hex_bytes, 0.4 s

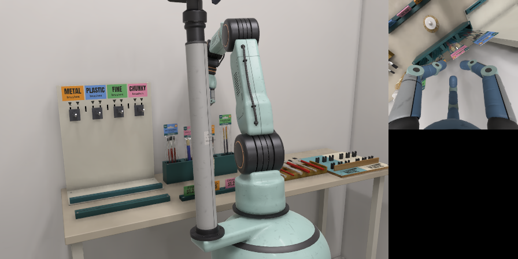R 25 190 1394, -24 97 0, -76 -18 62, 32, tips 0 -24 146, 20 12 146, -21 12 146. Base. Camera 1410, 0 20 98, 100 1 0

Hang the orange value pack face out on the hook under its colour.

40977F81D7D49E3D38C6F800800800800800800800800800800800800
